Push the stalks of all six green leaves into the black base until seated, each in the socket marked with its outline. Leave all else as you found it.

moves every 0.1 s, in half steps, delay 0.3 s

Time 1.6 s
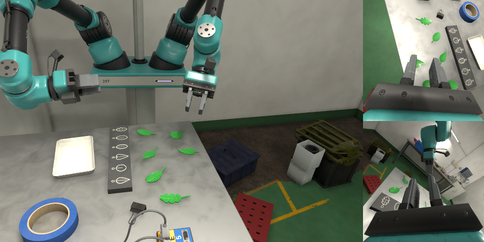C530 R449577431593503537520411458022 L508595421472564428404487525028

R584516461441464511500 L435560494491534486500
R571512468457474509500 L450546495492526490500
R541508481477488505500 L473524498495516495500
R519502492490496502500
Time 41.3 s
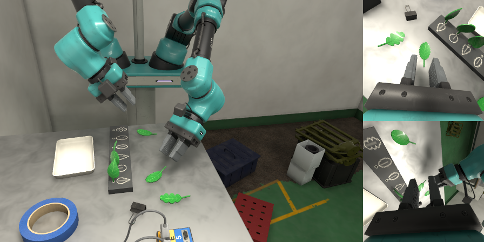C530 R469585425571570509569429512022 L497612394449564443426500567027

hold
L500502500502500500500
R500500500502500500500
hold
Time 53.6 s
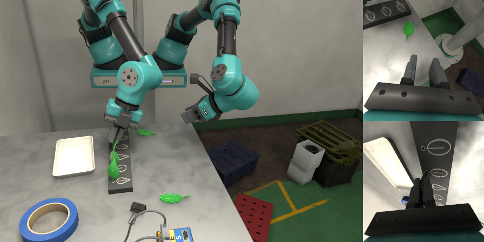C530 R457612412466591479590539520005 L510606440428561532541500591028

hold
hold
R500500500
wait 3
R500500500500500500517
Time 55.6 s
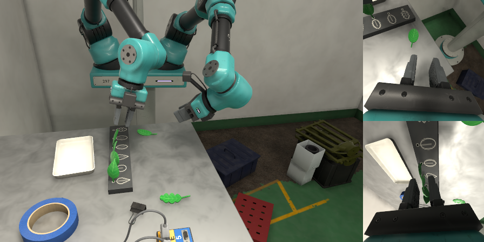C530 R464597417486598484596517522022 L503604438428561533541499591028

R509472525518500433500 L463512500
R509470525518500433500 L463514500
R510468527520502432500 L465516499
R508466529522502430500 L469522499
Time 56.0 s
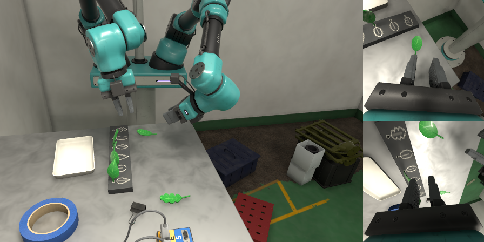C530 R467591423535594498592466520022 L494606437428561533541499591028

R506460529519500428500 L471524498
R504462526515500439500 L478524501
R500466520513500454500 L488522501
R501478514508500472500 L496514499
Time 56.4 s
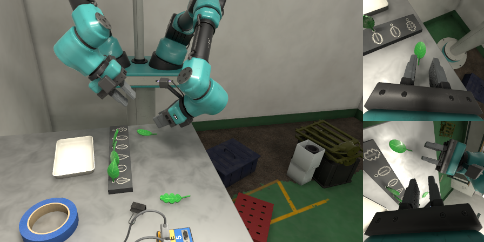C530 R469584430576564509563423511022 L487610437428561533541500591028

hold
hold
R500502500502500498500
hold
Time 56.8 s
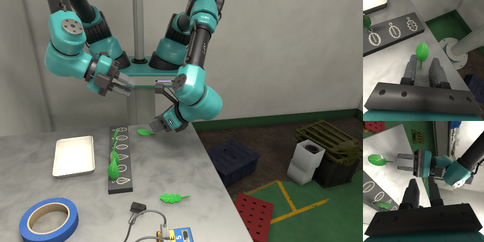C530 R469579433588545512545411506022 L486614437427561532541500591028

hold
L497506503500500500488
L493514504500502500500
L489524505
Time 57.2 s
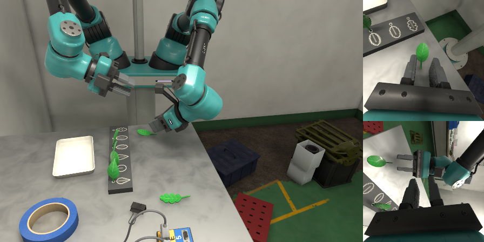C530 R469579433589544512544410506022 L486613437428561532541500591028

L489528505500502500500
L493526504
L496518501
hold
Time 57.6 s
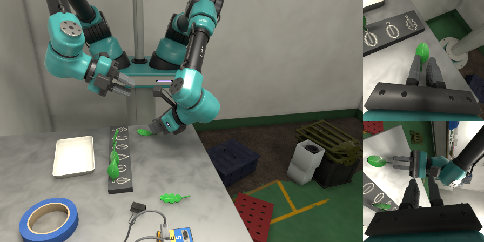C530 R469579433589544512544410506022 L484618438428561534542499591016

hold
hold
L500500500500500500484
hold
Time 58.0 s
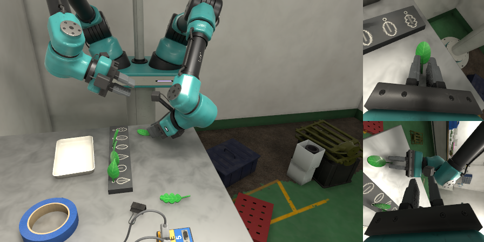C530 R469579433589544512544410506022 L483620438428561534542500591016

hold
hold
hold
hold
L504468499
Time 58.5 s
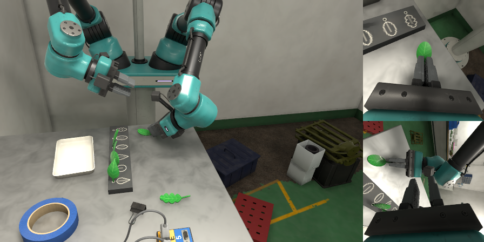C530 R469579433589544512544410506022 L483620438428561533542500591003

L508430500500494502500
L518396498501476516500
L526380496504458530500
L527382492507444540500
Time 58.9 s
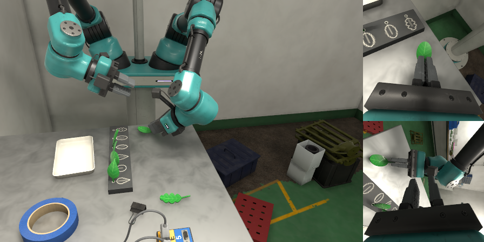C530 R469579433589544512544410506022 L484613438427560532540500592003

L516402490507440541500
L502432489506450536500
L488458492503466524500
L489482494503482514500
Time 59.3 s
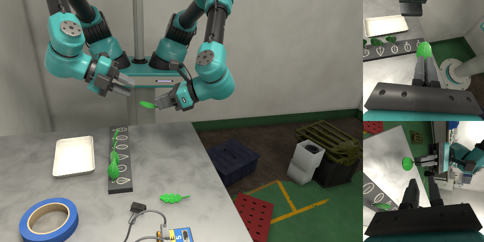C530 R469579433589544512544410506022 L488589437408539503503502600003

L498494498
R500500500
hold
R500500500
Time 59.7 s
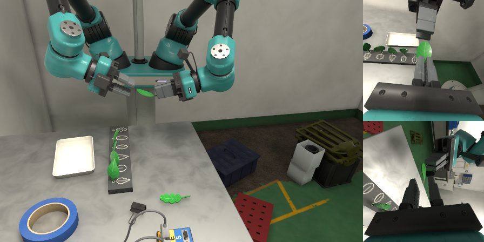C530 R469579433589544512544410506022 L486584436405528488487499599003

R509502502502502502500
R519504504505504503500
R530510506
R536516506502502502500
R538520506
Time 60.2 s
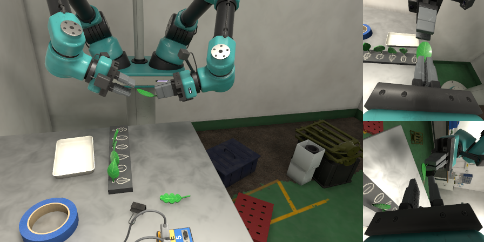C530 R470579433589545511545411504022 L486584436405528488488499599003

R536518504
R529516504
R519510502
R511504502
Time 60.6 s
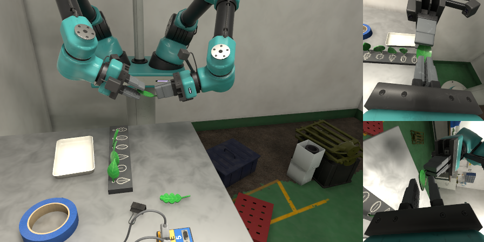C530 R478583434588546511546411502022 L486584436405528488488499599003

R504502501
hold
R498500500500500500478
R500500500
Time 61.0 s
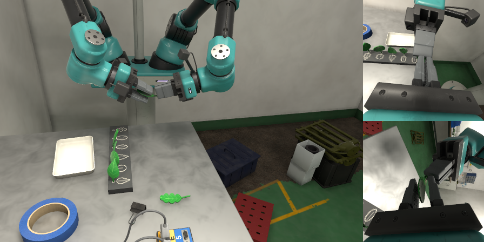C530 R482585435588546511546411502022 L486584436405528488488499599003

hold
hold
R500500500
hold
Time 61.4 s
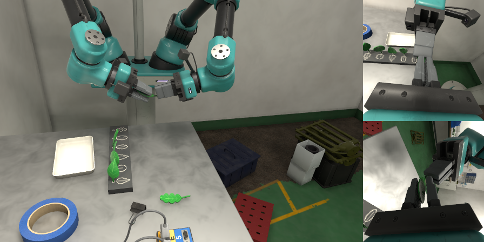C530 R482585435588546511546411502006 L487584436405528488488499599003

hold
hold
L500500500500498500525
hold
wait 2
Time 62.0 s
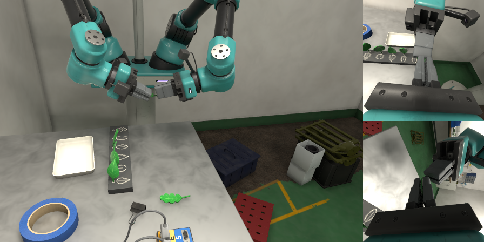C530 R482585435588546511546411502005 L486584436405528488487499599006

hold
hold
hold
hold
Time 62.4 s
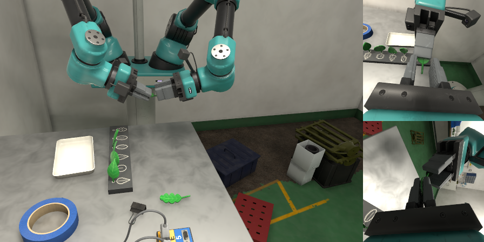C530 R482585435588546511546411502005 L487584436405528488487499599028

R483502498497498515500 L517502484501492496500
R466506495495496534500 L535506466504482491500
R459510492491496551500 L544514441506474489500
R455514489489496562500 L544524419506470489500
R454516487486496568500 L541530407506468489500
R456514487486494568500 L537532406506470489500
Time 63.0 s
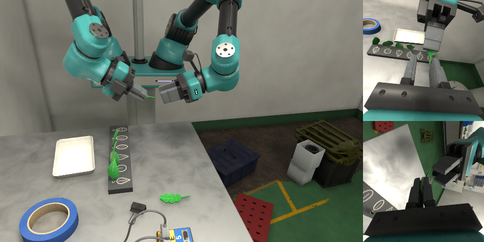C530 R476586434576564511564423507005 L493585429408533478475498597028

R460514486486494568500 L532534405506470489500
R460518486487496570500 L530538403506470489500
R463522488487496570500 L530538403506472489500
R464524487486494568500 L529540406506472489500
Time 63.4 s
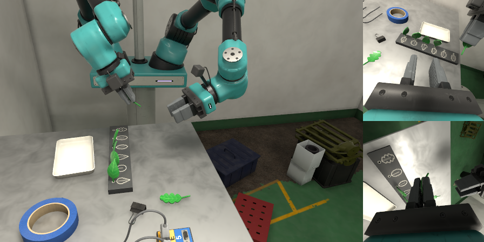C530 R466589431536593506592463515005 L501592409418542460455496589028

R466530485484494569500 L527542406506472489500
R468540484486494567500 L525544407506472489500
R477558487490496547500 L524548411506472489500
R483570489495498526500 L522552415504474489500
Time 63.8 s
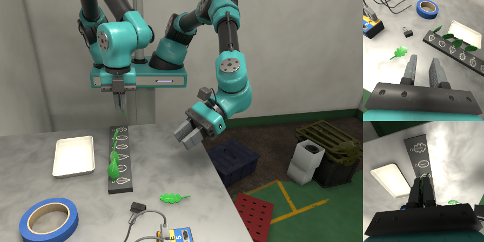C530 R458594428486599496597515519005 L508601388432551448438497578028

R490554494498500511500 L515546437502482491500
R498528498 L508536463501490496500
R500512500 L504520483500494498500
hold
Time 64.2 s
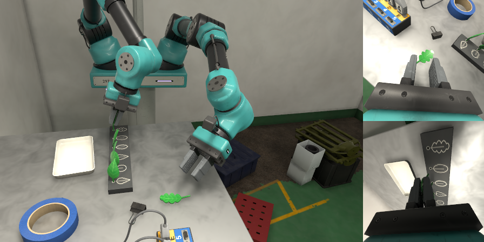C530 R454607425464593491591537520005 L512611371445557439425499567028

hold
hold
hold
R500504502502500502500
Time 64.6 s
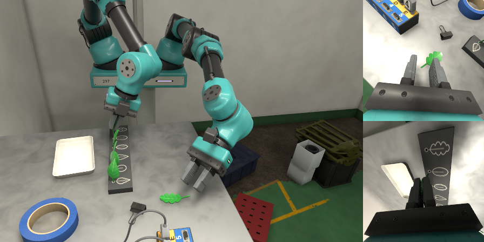C530 R454608425463593491591538520005 L513614369447558438424500565028

R500510502506500501500
R502512500506500501500
R500510498504500501500
R499510496
R497510495
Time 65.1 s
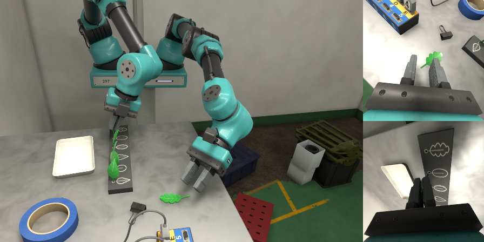C530 R454609426463593494590537521005 L513614369447558438424500565028

R497508497
R500498500
hold
hold
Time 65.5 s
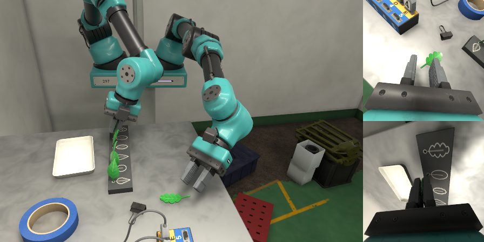C530 R454611425463593495590538521005 L513614369447558438424500565028

hold
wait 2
R500498500 L497506497
R500496500 L497514495
R500496500 L494524493
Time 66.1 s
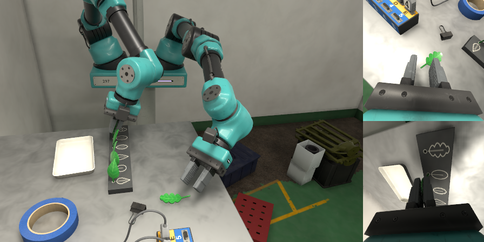C530 R454611425463593495590538521005 L513614369447558438424500565028

L494528491500498500500
R498502500 L494526493
R498504500 L498518498500500500496
R500508500 L497508507
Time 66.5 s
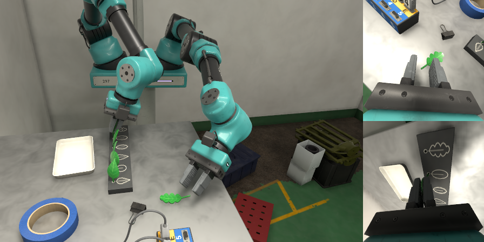C530 R454610425463593495590538521005 L512617368447558438424500565028

R500510500 L497502513500500500496
R500506500 L494498520
R500502500500502500500 L490500521
L488498519
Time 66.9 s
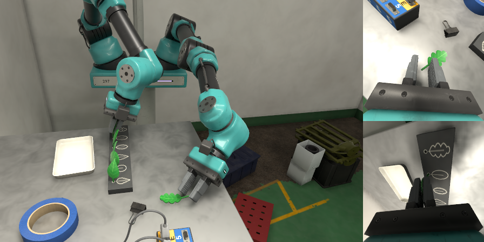C530 R454611425463593495590538521005 L511620368447558438423500564020

L485502518500500500495
L483500516
L483500514
L490500508
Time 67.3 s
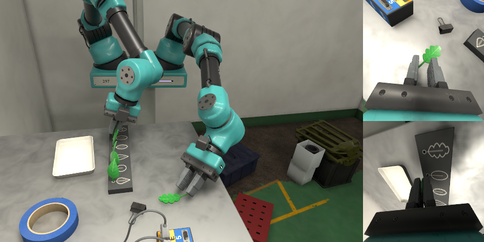C530 R454612425462593495590538520005 L509620373447558437423500564016

hold
hold
R500506500 L493500497500500500496
R500512500 L491500496500500500484
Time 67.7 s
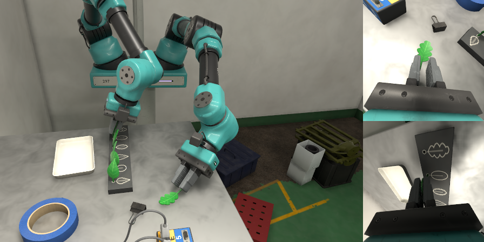C530 R454612425462593495590538520005 L506620375448558437423500564015

R500514500 L493500497
R500516500
hold
hold
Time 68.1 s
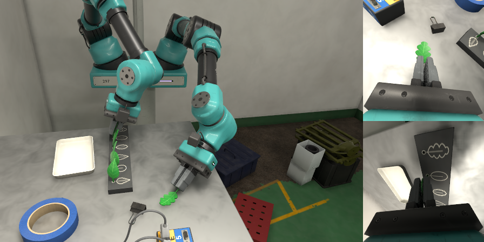C530 R454613425462592495590538520005 L505620374447558437423500564003

R498512500498498498500
R498512500496498499500
R498510500496500499500
R498506502496502499500
hold
